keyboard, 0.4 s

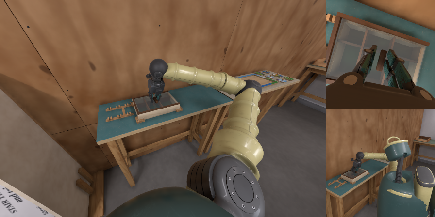R -56 380 591, -15 92 37, 92 -1 39, 30. Camera 457, 0 62 78, 100 0 0

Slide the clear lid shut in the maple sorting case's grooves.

> d3 r26 s2 z14
